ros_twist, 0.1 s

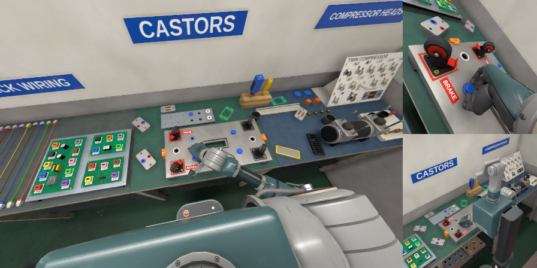R 367 -22 45, 2 1 -100, 87 49 2, 12, tips 17 27 107, 17 65 108, 7 43 69, -10 41 61, -21 40 55. Base. Head -10 60. Camera 127 -5 717, 49 -9 -87, -17 -98 1

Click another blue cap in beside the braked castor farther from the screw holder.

twist: {linear: {x: 0.000, y: 0.000, z: 0.000}, angular: {x: 0.00, y: 0.00, z: 0.00}}
gripper: {position: 0.016}
thumb: {thumb_x: -0.002, thumb_y: -0.013, thumb_z: 0.003}
index: {index_x: 0.000, index_y: 0.014, index_z: 0.011}
middle: {middle_x: 0.000, middle_y: 0.000, middle_z: 0.000}
ring: {ring_x: 0.000, ring_y: 0.000, ring_z: 0.000}
little: {little_x: 0.000, little_y: 0.000, little_z: 0.000}
cmd_vel: {linear: {x: 0.000, y: 0.000}, angular: {z: 0.00}}
head: {pan: 0.00, tilt: 0.00}
